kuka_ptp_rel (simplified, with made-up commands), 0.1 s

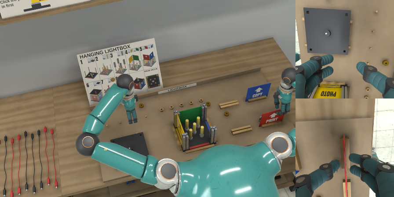R joints 141 120 -100 129 -73 94 36, 350 -393 133, 0 0 -100, -100 -1 0, 16, tips 0 -17 145, 12 15 147, -12 16 146. L joints 135 93 -84 109 -67 99 48, 455 304 207, 0 0 -100, 100 1 0, 40, tips 0 29 146, 12 -28 146, -12 -28 147. Torso joints 362. Base. Camera -558 350 1549, 63 -8 -77, -22 -97 -8

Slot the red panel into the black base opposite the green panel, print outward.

R: PTP_REL {A1 -0.59, A2 0.06, A3 -0.36, A4 0.25, A5 -0.51, A6 -0.81, A7 -0.06}
R: GRIP(7.4)
R: SET_index({index_x 0.0, index_y -0.9, index_z 0.4})
R: SET_middle({middle_x 0.0, middle_y -1.2, middle_z 0.0})
L: GRIP(40.3)
